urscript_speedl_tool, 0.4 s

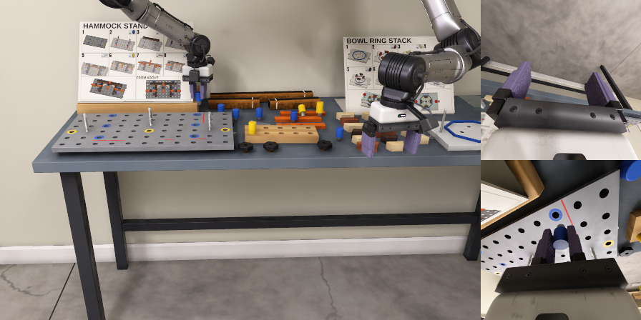R -145 481 1523, 0 100 0, 98 0 -22, 24. L 334 414 918, 0 100 0, -98 0 -20, 94. Base. Camera 593, 0 44 90, 100 0 0

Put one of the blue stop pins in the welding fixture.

speedl(in_tool([0.011, -0.024, 0.012, 0.00, 0.00, 0.00]), a=5) # right
rq_move(255) # right
speedl(in_tool([0.000, 0.000, 0.000, 0.00, 0.00, 0.00]), a=5) # left
rq_move(0) # left
set_base([0.000, 0.000, 0.000])
